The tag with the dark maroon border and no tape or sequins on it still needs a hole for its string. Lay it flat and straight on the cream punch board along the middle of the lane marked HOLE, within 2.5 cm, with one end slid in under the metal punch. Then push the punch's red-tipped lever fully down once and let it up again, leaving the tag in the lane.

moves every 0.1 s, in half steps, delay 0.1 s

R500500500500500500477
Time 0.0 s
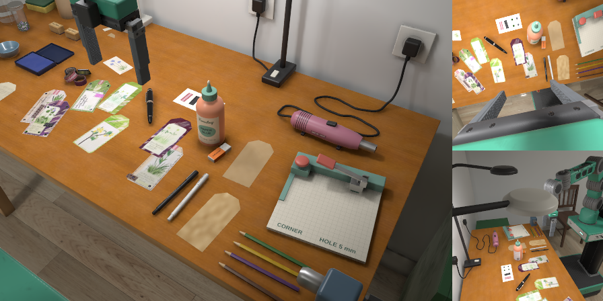C546 R448609407500600500585500447110e432521318

R504508505
R505520514502500499500
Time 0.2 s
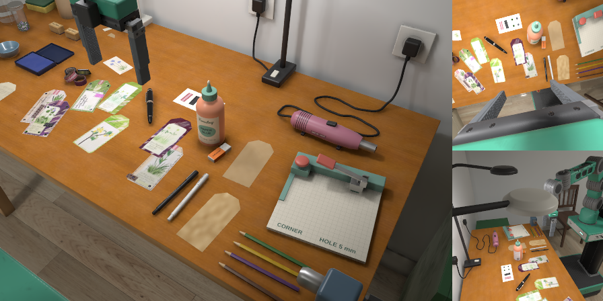C546 R448610407500600500585500447110e432521318

R510540527503500498500
R517558540503500498500
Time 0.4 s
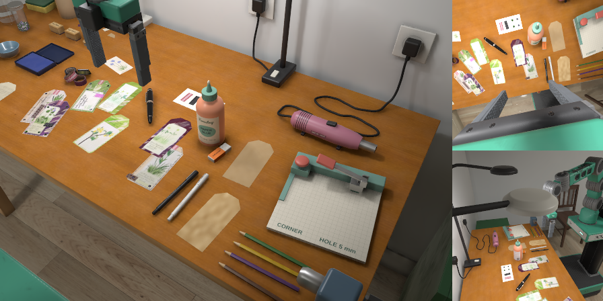C546 R448612409500600501585500447098e433522319

R521572549505500496500
R524582557508500497500
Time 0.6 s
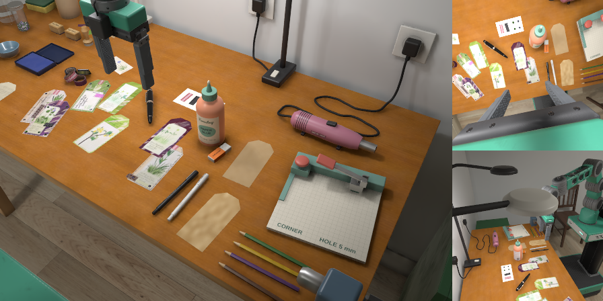C546 R450619414501600501585500447087e434524324

R525584558508500497500
R527586560506500495500
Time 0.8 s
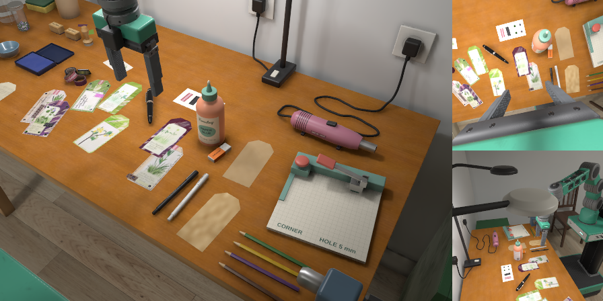C546 R453628420502600504585500447087e435529329

R525588561508500494500
R524586559509500496500
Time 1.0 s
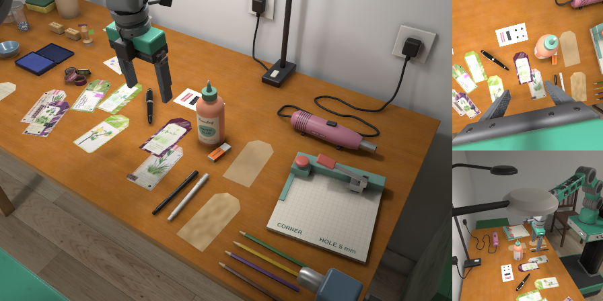C546 R456638427504600505585499447087e436534336

R522582553508500497500
R518574544506500498500
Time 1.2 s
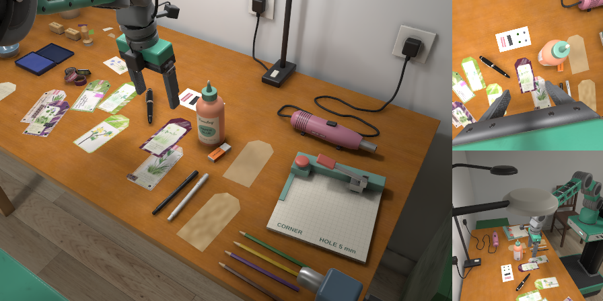C546 R458647433505600507585500447087e438541342

R511568529505500496500
R507566512
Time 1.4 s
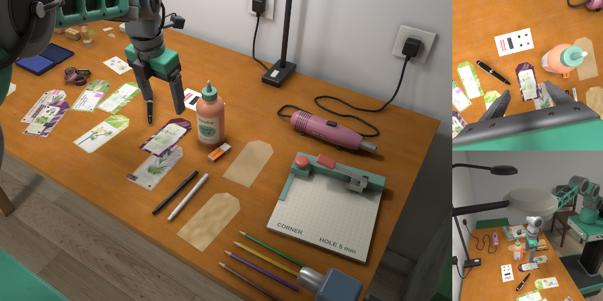C546 R460655437506599509584500446087e439548347

R501556504
R498542501
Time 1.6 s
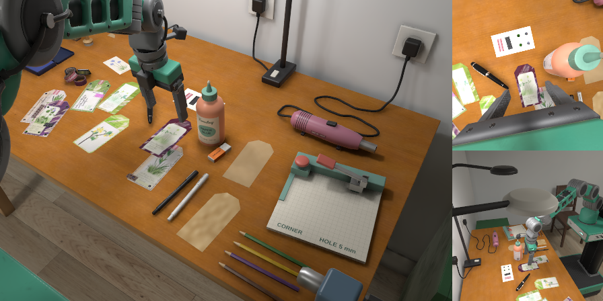C546 R460662438506599509584499446087e439552350

R500524500
R500510500
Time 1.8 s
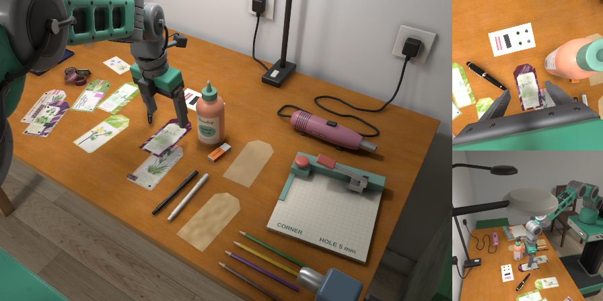C546 R460666438507599509584499447087e439554351

hold
hold
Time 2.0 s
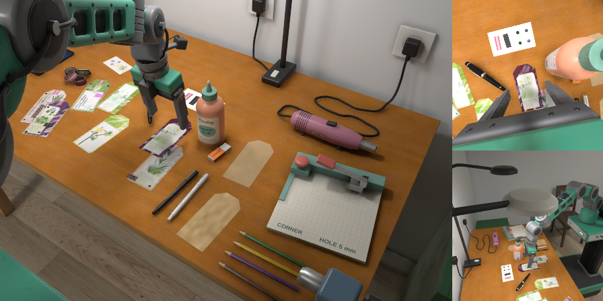C546 R460666438507599510585500447087e439555351

R500512500
R499526498
R497536500
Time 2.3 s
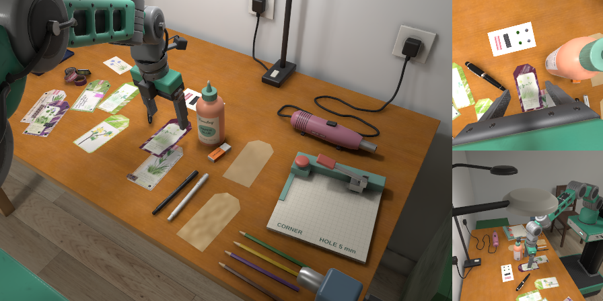C546 R460667438507599510585500447087e439555351

R497538502
R498534501501502502500
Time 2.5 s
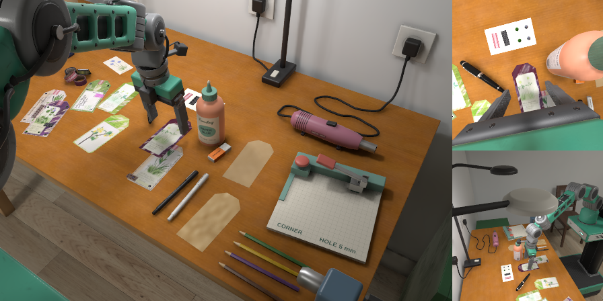C546 R460671438507599510585500447087e439557352

R500526500
R502520499
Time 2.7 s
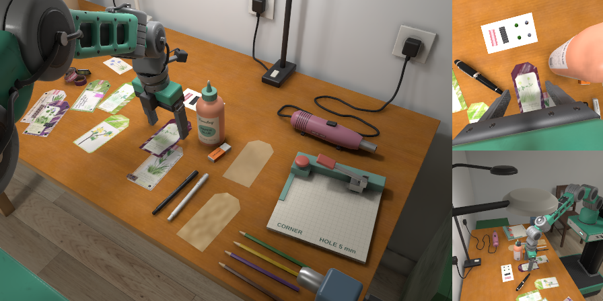C546 R460676438506599510584500446087e440560353

R500516500
R500508500
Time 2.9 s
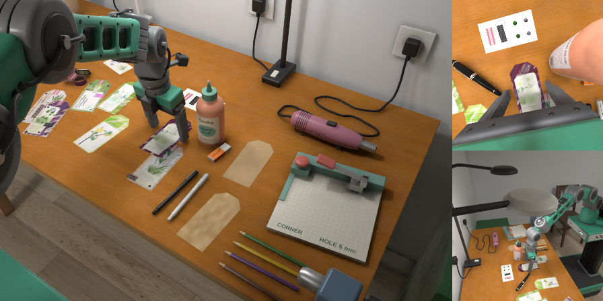C546 R460678438506599510584500446087e440561354

R500502500
hold
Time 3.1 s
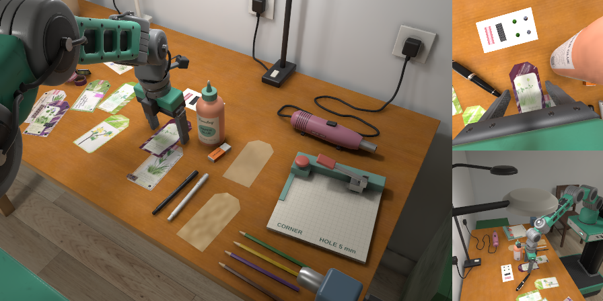C546 R460679438506599510584500446087e440561354

hold
R500502500
R500504500
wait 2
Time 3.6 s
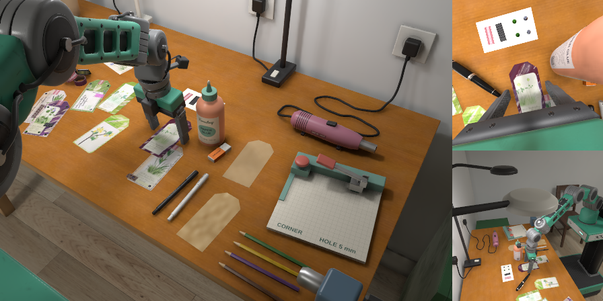C546 R460679438506599510584500446087e440561354

R500504500500500500478
hold
hold
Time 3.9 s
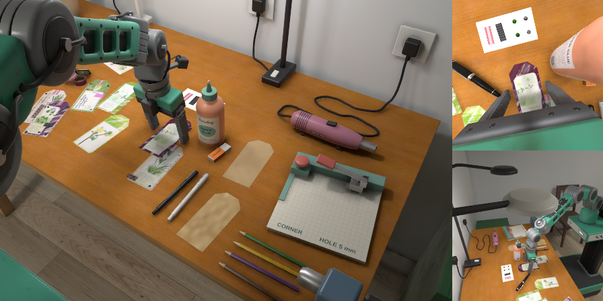C546 R460679438506599510584500446087e440562354

hold
hold
hold
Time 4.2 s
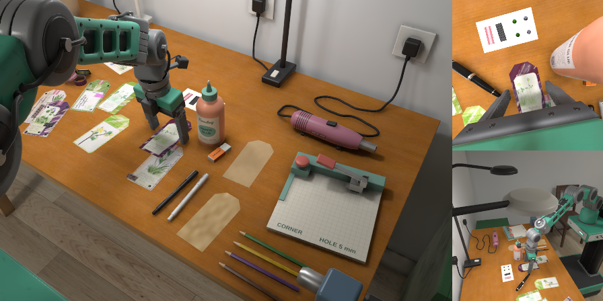C546 R460679438506599510584500446084e440562354

hold
hold
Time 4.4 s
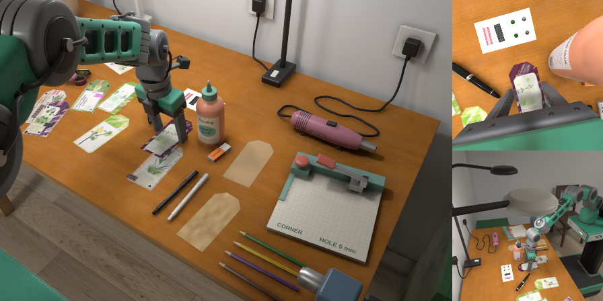C546 R460679438506599510584500446069e440562354

R502504499
hold
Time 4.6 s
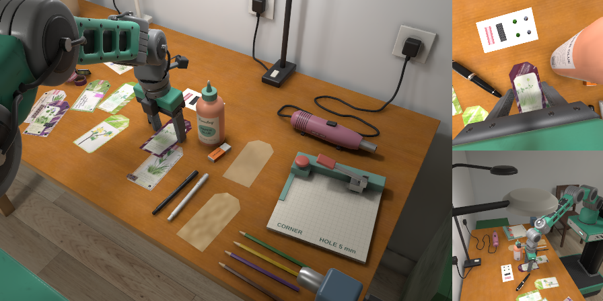C546 R460679438506599510584500446069e440562354

hold
R500488500500500500507
R499468498
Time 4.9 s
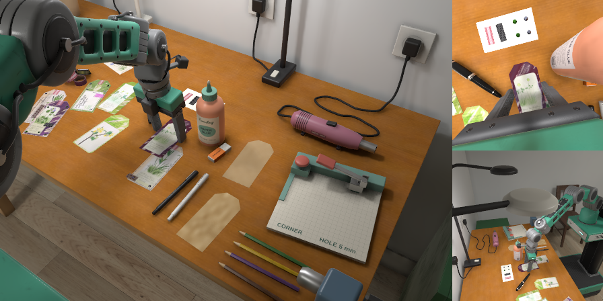C546 R460679438506599510584500446069e440562354

R497442492
R491430482
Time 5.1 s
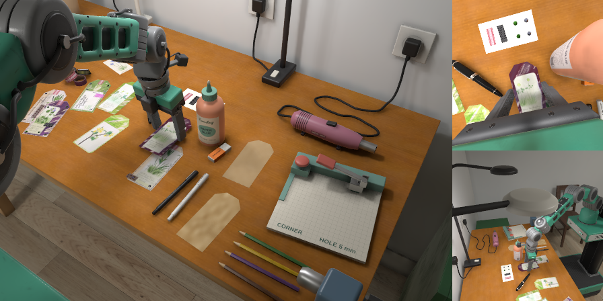C546 R460676438506599510584500446069e440560353

R482430461
R474438437
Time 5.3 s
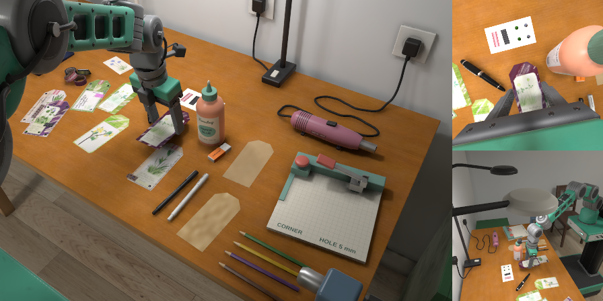C546 R459668436507599511584500446069e439554350

R481448417498498501500
R498458410
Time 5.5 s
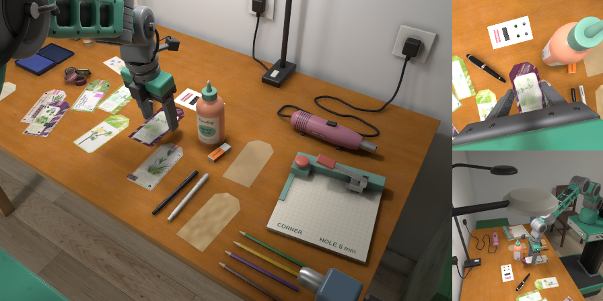C546 R456661430507599511584500446069e437545344

R533472414496498501500
R564484421496496501500
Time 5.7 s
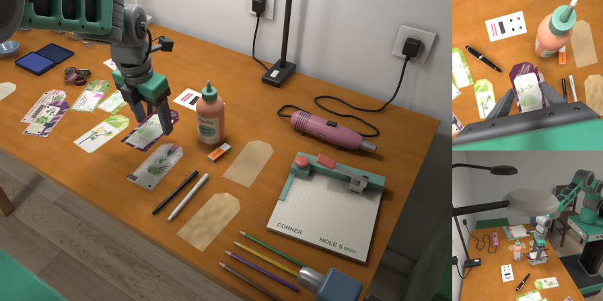C546 R455657420506599511585501447069e436537337

R580492429496494501500
R585496433
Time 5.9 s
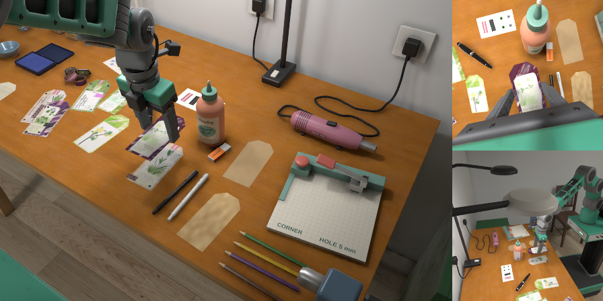C546 R462655412506599510585500448069e439533331

R590496437497496500500
R591498438498496501500
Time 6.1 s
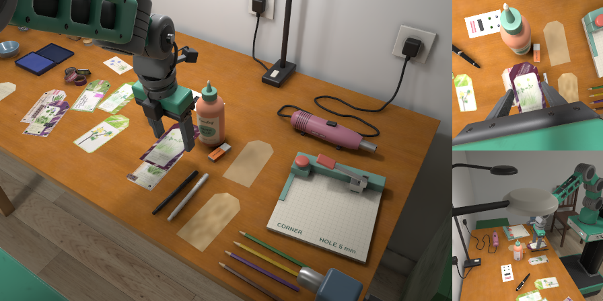C546 R471654405505599510586500449069e442531328

R589500442498496501500
R593500447497496500500
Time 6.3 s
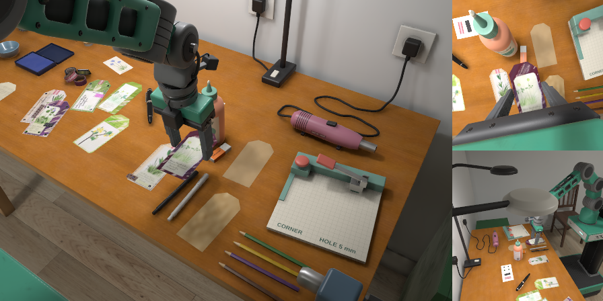C546 R481654398504599509587501451069e446530324

R594504449
R594506453497496500500
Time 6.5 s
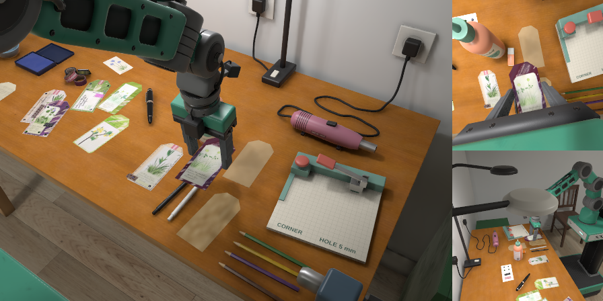C546 R491654392504600509588501452069e450530322

R597506456
R598508458497496500500
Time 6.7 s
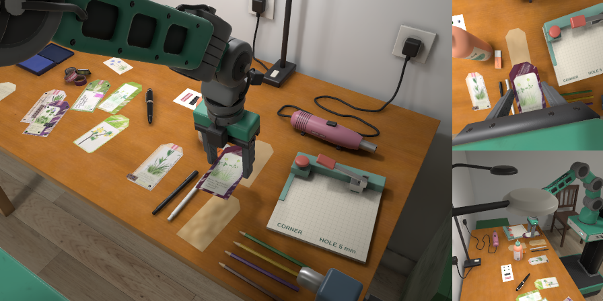C546 R501654387504600508589501454069e454531321

R600510461
R600510464499496498500
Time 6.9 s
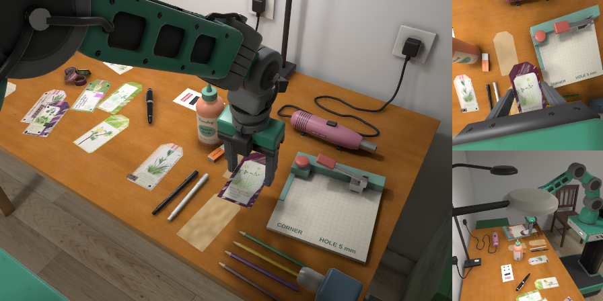C546 R512655382503600507589500455069e460533320

R598510465499496498500
R600510464500496500500
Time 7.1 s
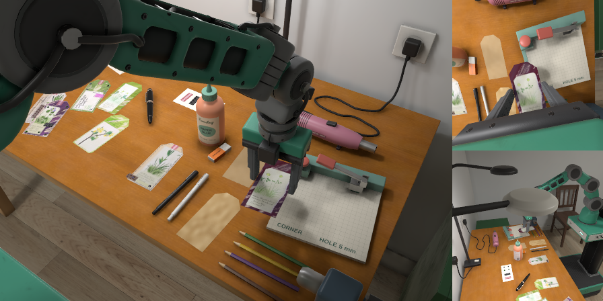C546 R523657378503600507590500456069e465536320

R600512464500496500500
R598514465499496498500
